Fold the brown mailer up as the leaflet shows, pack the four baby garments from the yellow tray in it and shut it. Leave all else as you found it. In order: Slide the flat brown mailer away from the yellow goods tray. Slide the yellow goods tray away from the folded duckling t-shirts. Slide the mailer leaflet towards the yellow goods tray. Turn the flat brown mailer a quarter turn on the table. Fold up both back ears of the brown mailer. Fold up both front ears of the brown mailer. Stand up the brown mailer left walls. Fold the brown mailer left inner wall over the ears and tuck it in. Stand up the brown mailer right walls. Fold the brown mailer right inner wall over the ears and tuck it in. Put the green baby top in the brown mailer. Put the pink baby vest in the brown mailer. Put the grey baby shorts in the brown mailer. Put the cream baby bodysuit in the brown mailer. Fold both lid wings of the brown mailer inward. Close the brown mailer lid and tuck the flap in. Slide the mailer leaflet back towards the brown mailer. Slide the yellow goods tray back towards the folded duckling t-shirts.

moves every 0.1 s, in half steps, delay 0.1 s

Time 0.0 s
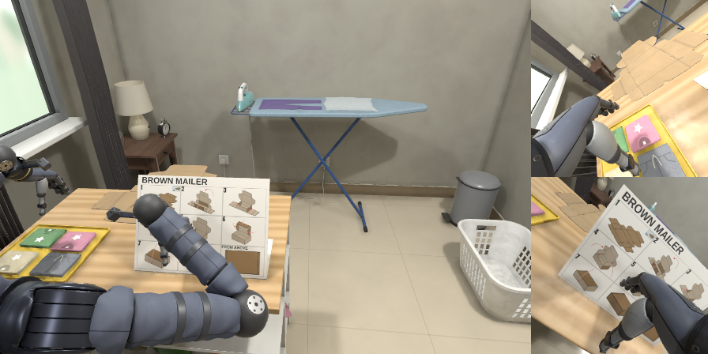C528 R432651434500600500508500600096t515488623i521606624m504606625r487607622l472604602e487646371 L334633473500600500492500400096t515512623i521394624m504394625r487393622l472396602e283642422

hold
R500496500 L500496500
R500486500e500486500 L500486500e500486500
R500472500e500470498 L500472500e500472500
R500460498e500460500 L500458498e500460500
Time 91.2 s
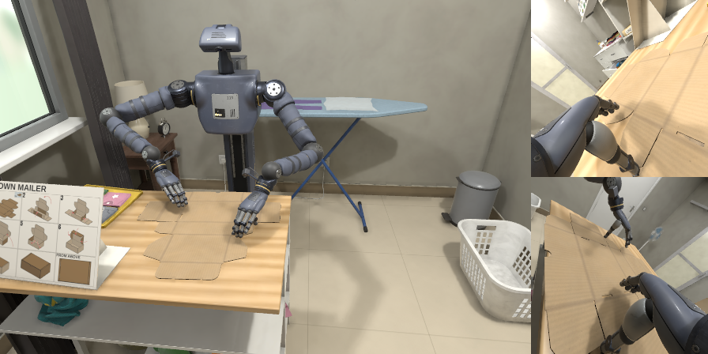C528 R410679544516597482565476428096t513487622i521606624m504606625r487607622l472605602e327613618 L480679491486597481557523579096t515513623i521394624m504394625r487393622l472396602e551649580

Rt507504501 Lt502497501
Rt507505501 L500502500
hold
Rt506503501
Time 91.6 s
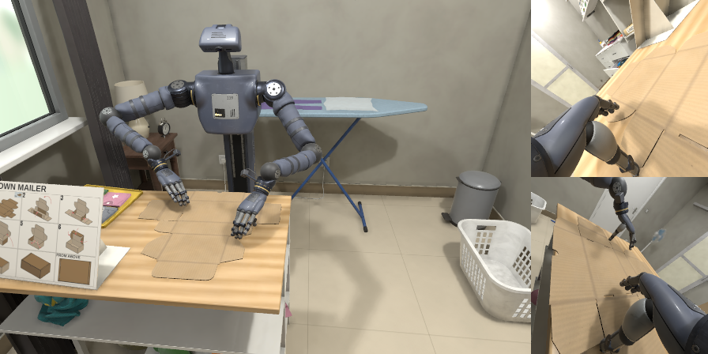C528 R410679545515597482566477429096t516490623i521606624m504606625r487607622l472605602e327613618 L480679491486597481556524579096t514512623i521394624m504394625r487393622l472396602e550649580

Rt505502500
Lt503497501
hold
hold
Rt504502500
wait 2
Rt503502501
R502494498 L500492500t503498500
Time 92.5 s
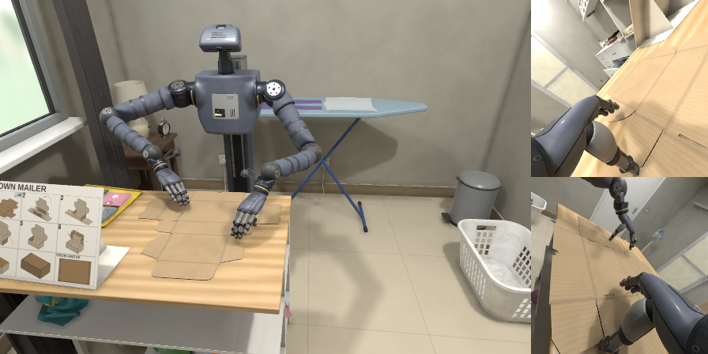C528 R410679545516597482566477429096t517490622i521606624m504606625r487607622l472605602e327613618 L480679491486597481556523579096t515512623i521394624m504394625r487393622l472396602e551649580

R502474498 L500472500
R500444498t501502500 L500442498t503499500
R500418500t497498500e491456506 L500416500t499502500
R500426502t496497500 L500426502t498502500
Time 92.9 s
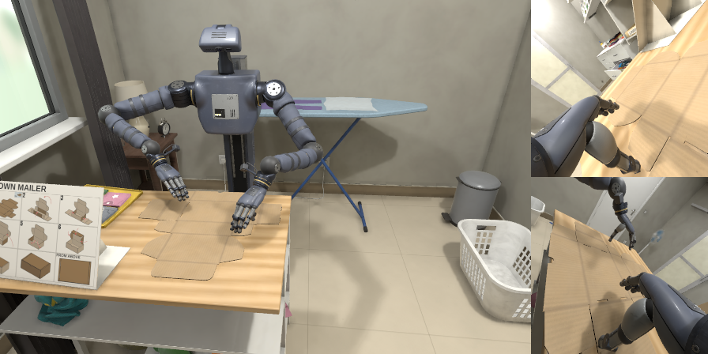C528 R410671545516597482566476428096t519492623i521606624m504606625r487607622l472605602e326610619 L480671490486597481556524579096t518510623i521394624m504394625r487393622l472396602e551648579

R500464500t497497500 L500464502
L500494500
hold
R500500500
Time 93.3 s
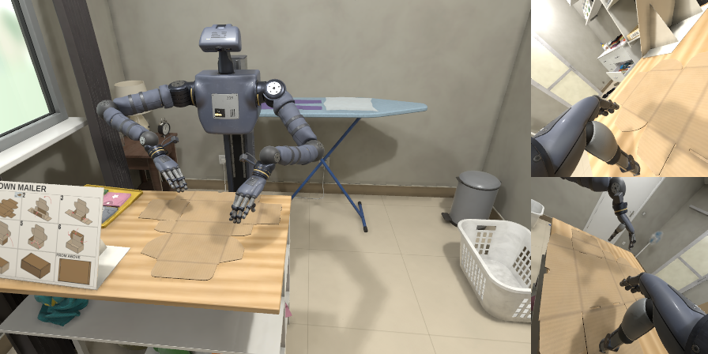C528 R410664545517597482565475428096t515488623i521606624m504606625r487607622l472605602e325605619 L480664491486597481556524579096t516512623i521394624m504394625r487393622l472396602e552644576

hold
hold
R500498500 L500500502
hold
hold
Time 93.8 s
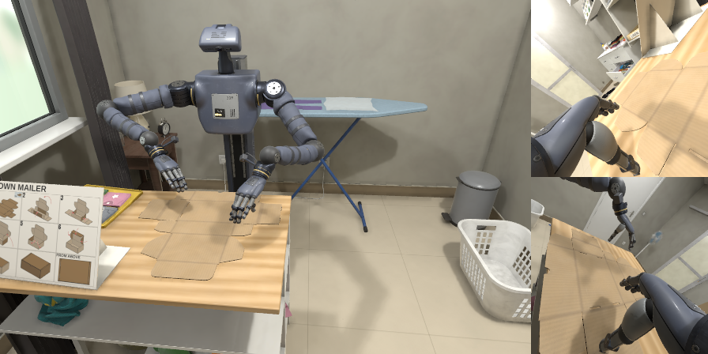C528 R410663545517597482565475429096t515488623i521606624m504606625r487607622l472605602e325605619 L480663491486597481556524579096t516512623i521394624m504394625r487393622l472396602e552644576

L500500500
R498500500
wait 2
Li499500500m500504500
Li497500500m500524497r500516501l500505502
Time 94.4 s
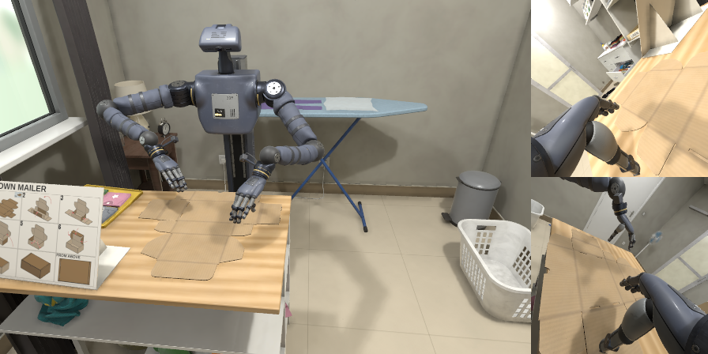C528 R410663545517597482565475429096t515488623i521606624m504606625r487607622l472605602e325605620 L480663491486597481556524579096t516512623i521394624m504394625r487393622l472396602e552645576

Li496500500m501550480r500544493l502529507
Li495500500m502554456r502562465l506558491
Lm502534457r503547448l507558463
Lm501512474r502519458l505532455
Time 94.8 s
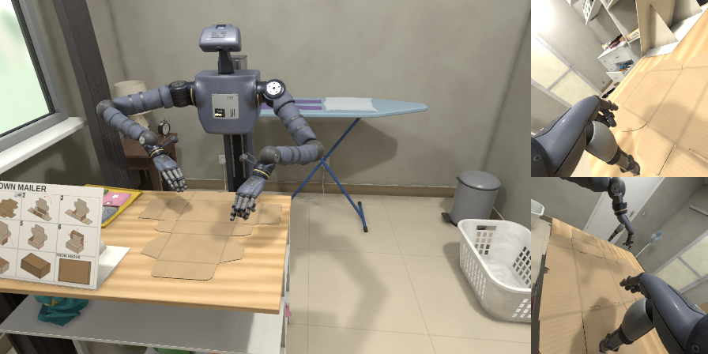C528 R410663545517597482565475429096t515488623i521606624m504606625r487607622l472605602e325605620 L480663491486597481556524579074t516512623i516395624m505451593r489451601l476443603e552645576

Lr501503481l501507467
Lm500501495r500500497l500500490
Lr500500498l501500498
Lr500500498l501500498
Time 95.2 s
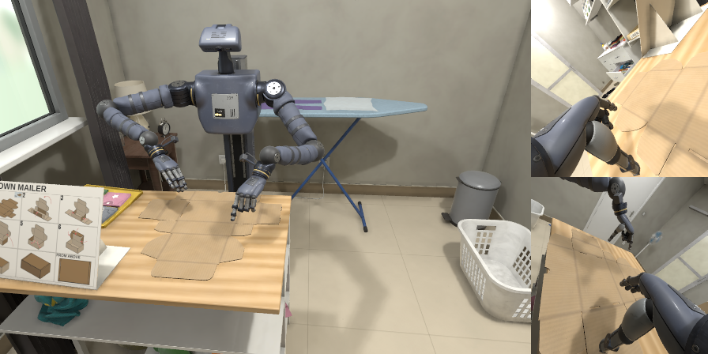C528 R410663545517597482565475429096t515488623i521606624m504606625r487607622l472605602e325605620 L480663491486597481556524579072t516512623i515395624m506456577r490460570l479462562e552645576

Rm500496500r500499500 Ll500499497
Ri498500500m500477497r500484501l500495503 Lr500500498
Ri496500500m501450480r500456492l502471507 Lr500500498
Ri495500500m502445457r502438464l506442492 Lr500500498
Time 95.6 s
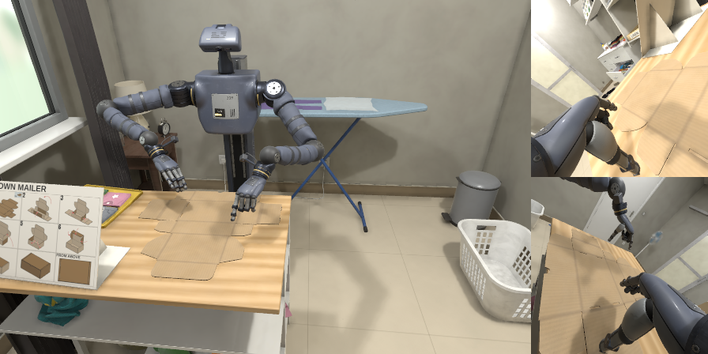C528 R410663545517597482565475429095t515488623i520606624m504590624r487596623l472601604e325605620 L480663491486597481556524579071t516512623i515395624m506456575r490460568l479461560e552645576

Rm502466457r503453447l507442462
Rm501488474r502480456l504467454
Rm501497492
Rm501499495l500501488
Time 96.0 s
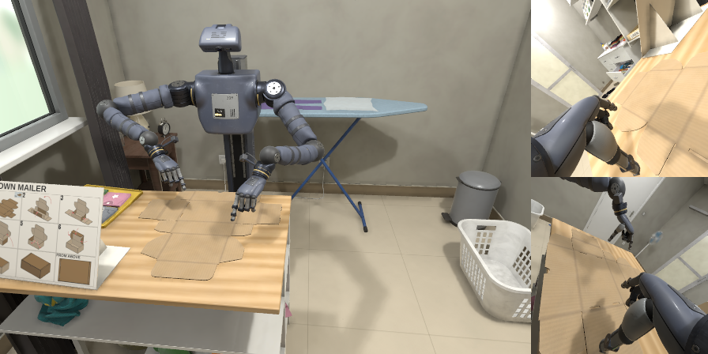C528 R410663545517597482565475429071t515488623i516604624m506544578r490540568l478538565e325605620 L480663491486597481556524579071t516512623i515395624m506456575r490460566l479461560e552645576

Rr500500498
Rm500500497l500501497
Rt500502501i499499500l500500498 Lt499498501i500502501
R496504489500494502500t500515502i499491501 L502502502500510500500t499487501i500515502
R489508472501484504500t500517499i499488501 L507508503502524498500t500486501i500517499
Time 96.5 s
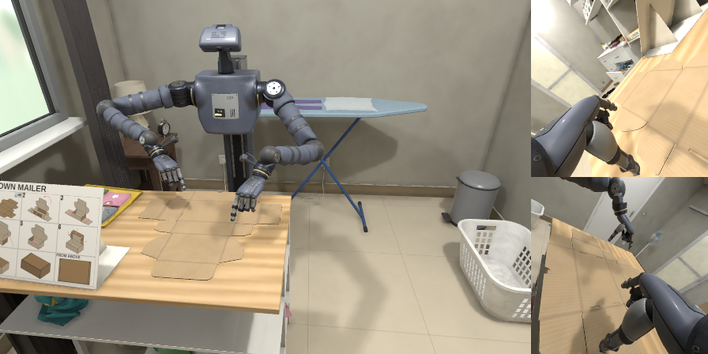C528 R410664545516597482566476429069t515489623i515602625m506543574r490540566l478539560e325604619 L480663491486597481557524579070t515511623i515396624m506456575r490460566l479461560e552644576

R483510460503478504500t500513497i500491499 L511512504501532496500t500488500i500513496
R480510455502478502500t500508492 L511512504502536498500i500510486
R480510455500478502500t500511485i500493488 L509510504502536498500t500498497i501511484
R480512457501476504500t501511486i501489482 L509508504502534498500t500494493i501510488
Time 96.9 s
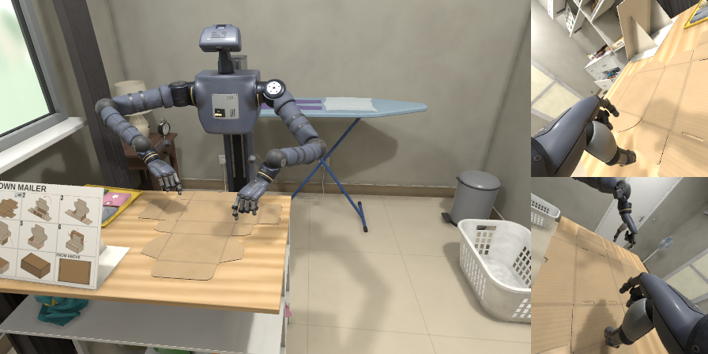C528 R406666536517598486577478440044t515508619i515589625m506543574r490540566l478539559e328602612 L482666492484598485575522563045t515497624i515418616m506456575r490460566l479461560e554641575

R482510459501476504500t501511490i501490484 L509510506501536496500t501489485i502510495
R482510459501476504500t501510496i501490492 L509510504501536496500t500490484i501510499
R482510457501476504500t501513499i501489499 L509512504502536498500t500490489i501512500
R482510457503478504500i502488500e529514456 L509510504502536498500t501490495i501505500
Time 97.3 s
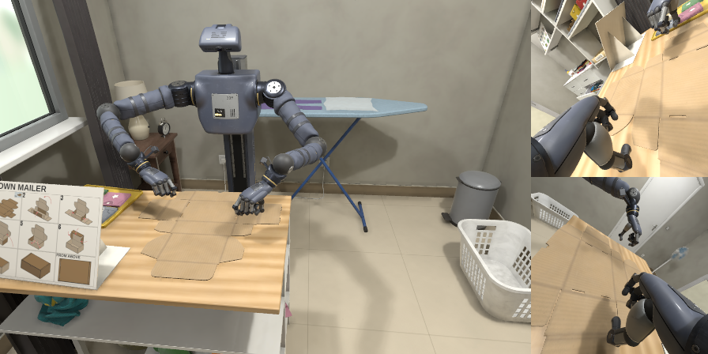C528 R402668527516598490587481454022t517522606i516574607m506543574r490540566l478539559e332607605 L484668493483598491589519541026t516485609i517431608m506456574r490460566l479461560e553639572

R480510457503478504500i501495500 L509510504502536498500t502489499i501505500
R480510457501476504500i500495500 L509510504501534496500t501490500i500502500
R482512457501476504500t500498500i500499500 L509512504501534496500t501493500
R482510457501478504500t500497498i501494498m500500499r500500499l501500499 L509510504501536496500t499502499i500503499
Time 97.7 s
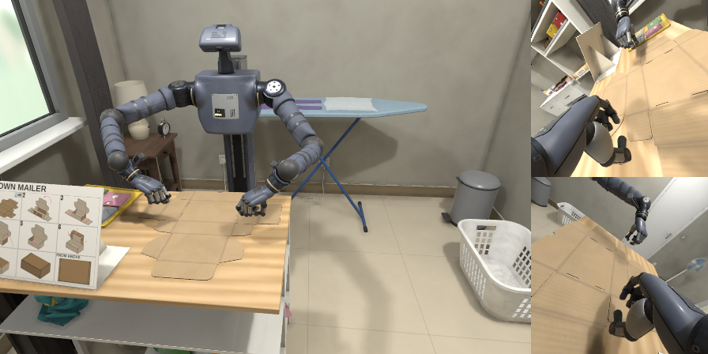C528 R398670519516599494593483468009t517531607i518566608m506543574r490540566l478539559e338610597 L486670494484599496597517519012t517473607i518436608m506457574r490460566l479461560e549637569

R482510457501478504500t500499500i500498500m500501500l501500500 L511510504501536496500t500497497i501508496m500500497r500500497l500500498
R480512457501478504500t500502499i500497499m500500499 L509510504502536498500t500499500i500501500m500499500r500500499l501500500
R486508468500484502500t501509497i501493497m500500497r500501498l500501498 L505508505502526498500t501497501i500498501m500500501l500500501
Rt500501500i500498500m500500501r500501500l500500501 Lt501499500i500500501m500500501l500500501
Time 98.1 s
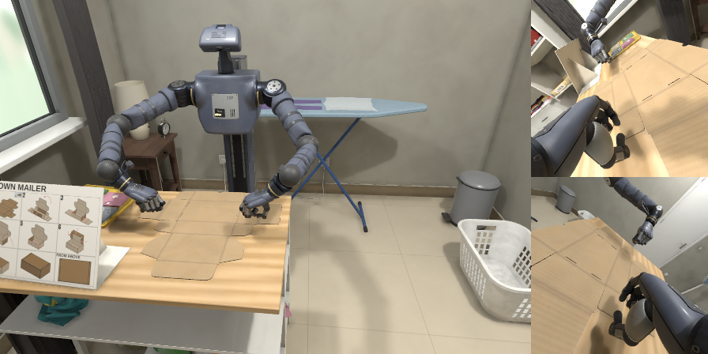C528 R394673508514599497598485486008t517530606i518562607m506544573r490540566l479539559e351613584 L488673496485599502598515490007t517470606i518440607m506456573r490460565l479461559e542633563

Rt500499501i500503501r500500501l500500501 Lt500499500i500498500m500500501r500500501
R498498502500500502500i499505502m500500502 L500498502500500500500
Rt500499501
hold
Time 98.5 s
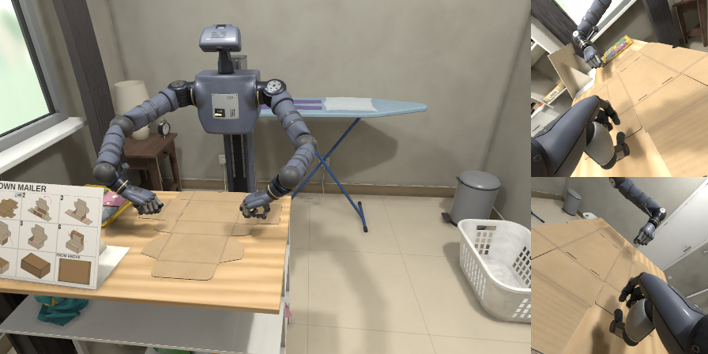C528 R393673508514599498598486488007t518531606i518562607m506544574r490540566l479539560e352613584 L488673496486599502598514487006t518469606i518438607m506456574r490460566l479461559e542633563

hold
hold
hold
hold
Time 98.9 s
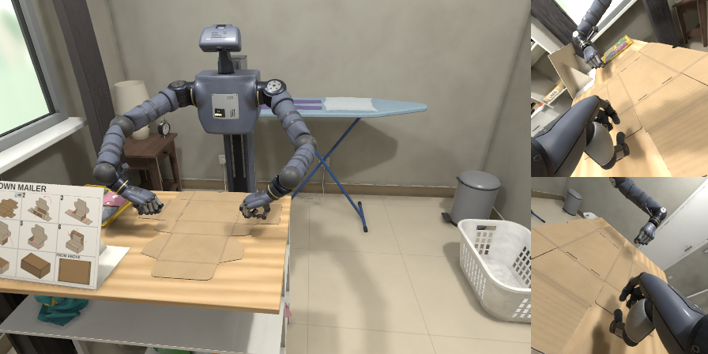C528 R393673508514599498598486488007t518531606i518563607m506543574r490540566l479539560e352613584 L488673496486599502598514487007t518468606i518437607m506456575r490460566l479461559e542633562

R502506500 L500508500
R508542501 L493542497
R514578501500502500500e523534492 L487576496500502500500
R514574499e523530492 L487572498
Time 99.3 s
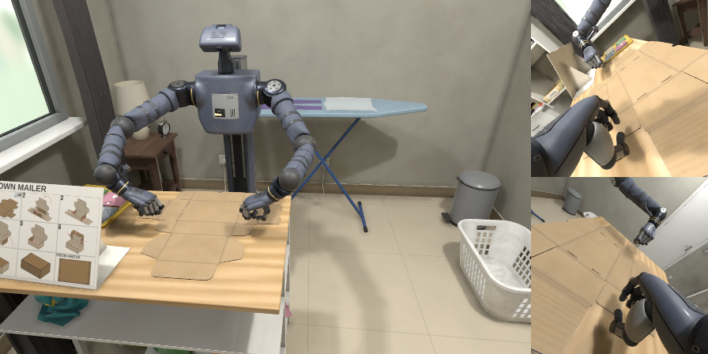C528 R395679508514599498598486487007t518531606i518563607m506543574r490540566l479539560e354617583 L487679496486599502598514487007t518468606i518437607m506456575r490460566l479461559e538635562

R512544498 L488544500
R514518499 L486518503
R518512501 L482510503t500501501i499500501
R518512497i500501501 L482510501
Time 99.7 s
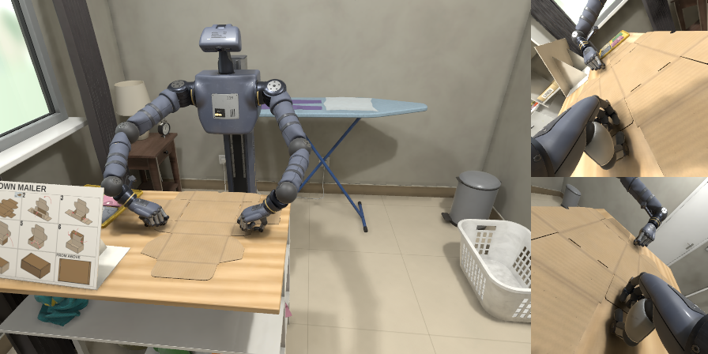C528 R397686507514599497598486486006t517532605i518562607m506543574r490540566l479539560e357619582 L484686496486599502598514486006t517468605i518437607m506456575r490460566l479461559e536636562

R518510497i500501502 L484508501t500502502
R516504497t500499502 L486502503t500501502
R514498499 L488496502
R514490499i499501501 L490490500
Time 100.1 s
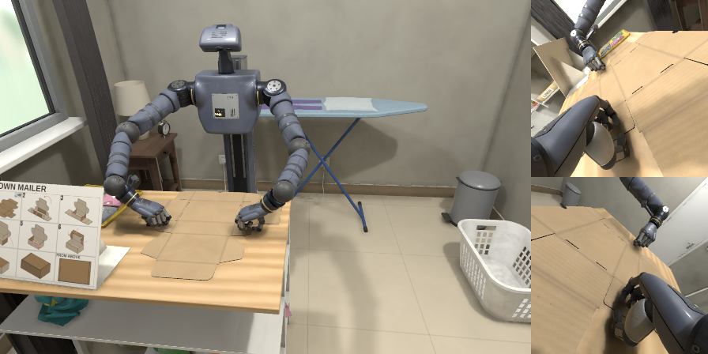C528 R399686507513599497598487486008t518530607i518562608m506543574r490540566l479539560e357619582 L483686496486599501598514487009t517471607i518437608m506456575r490460566l479461559e535637562

R514484499i499500500 L488484502t500497499
R514476499t499503498i500500499 L486476503t500496498
R516468499t499505497 L484468503t500495496
R522466498t499506496 L480466504t500493495
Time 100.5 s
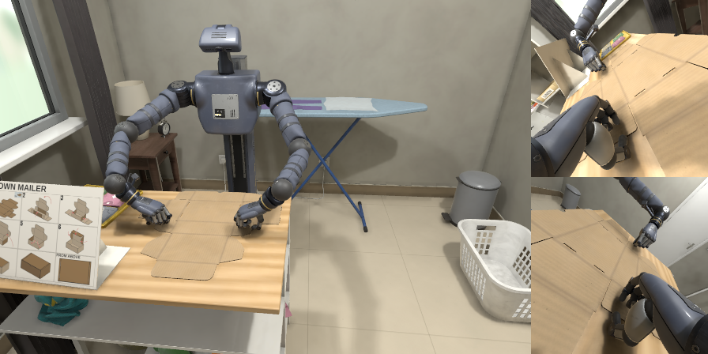C528 R400682507513599498598487486012t518526610i518563608m506543574r490540566l479539560e355617582 L482682496487599502598514487012t518474610i518437608m506456575r490460566l479461559e536636562

R530466497t499508496 L472466505t499492495
R538466495t500509495 L463468507t499491495
R548470495t499511494e508482488 L454472506t499490495e490490492
R554482494501498496500t500511494e514488487 L450484507
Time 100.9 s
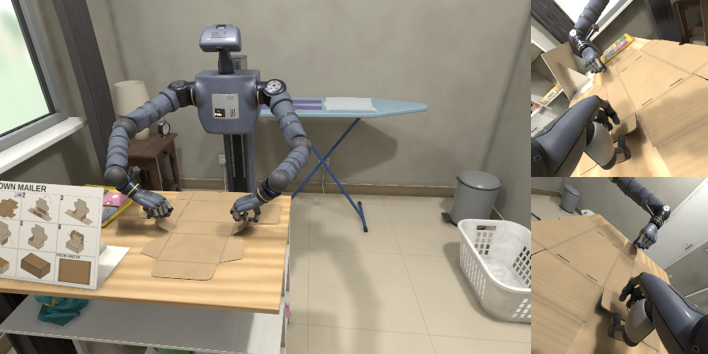C528 R403675507513599497598487486012t518526608i518563608m506543574r490540566l479539560e355614582 L478675497487599501598514487011t517473607i518437608m506456575r490460566l479461559e536634561

R555494492501498494500t500509496e516500489 L450494505503500504500t501493499
R551502491500498490500t501505500e519512491 L450502505504500511500
R548506493499498484500t501500503e517520495 L452506505503500518500t501501504
R544510494498500480500t501497505 L456512506504500520500t501504505
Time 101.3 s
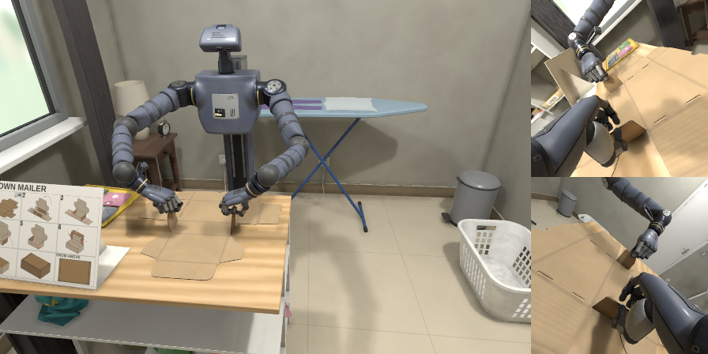C528 R414671505517598497598482487000t517539599i518563608m506543574r490540566l479539560e358613579 L468671498482598502597518487000t517461600i518437608m506456575r490460566l479461559e533634560

R540516495498500478500t501494505 L458516506504500522500t500507506
R542524494496500478500t500494505 L458522506502500522500t500506504
R538534495496500480500t500494504 L463534507501500518500t500505503
R528538497t500495504 L474540505502500510500t500504502
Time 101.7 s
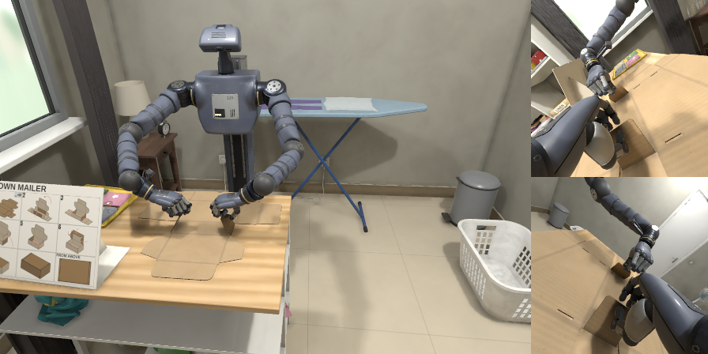C528 R424675504534594495593466488005t518534605i518563608m506543574r490540566l479539560e364623579 L457675499466594505593535487006t518467606i518437608m506456575r490460566l479461559e526640562

R516538497 L486538501
R506536499 L494534501
R500530500 L498530500
R500520500t499499500 L500520500
